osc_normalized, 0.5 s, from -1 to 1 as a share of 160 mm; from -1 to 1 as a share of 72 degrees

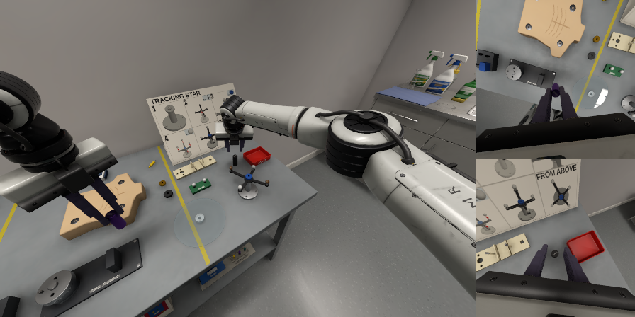R 697 15 95, 47 1 -89, 2 -100 0, 42. L 342 291 181, 0 0 -100, 85 -53 0, 20. Base. Head 0 41. Camera 154 0 513, 75 0 -66, 0 -100 0

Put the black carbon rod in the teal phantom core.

[-0.010, -0.008, -0.095, 0.000, 0.000, 0.000, 0.34, 0.000, 0.000, 0.000, 0.000, 0.000, 0.000, 0.87, 0.000, 0.000, 0.000, 0.000, 0.000]
